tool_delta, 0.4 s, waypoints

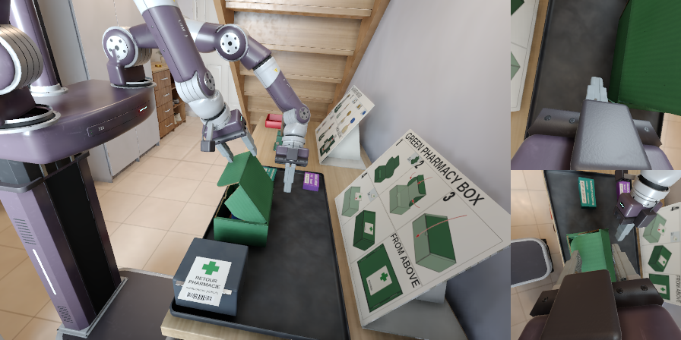R -19 290 622, 43 83 36, 90 -41 -14, 58. L 120 403 635, -9 82 -56, -99 0 15, 0. Base. Camera 475, 3 48 88, 100 -6 0

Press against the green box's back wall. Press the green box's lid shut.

R498500504500500500496 L508520514500500499500 B500500500
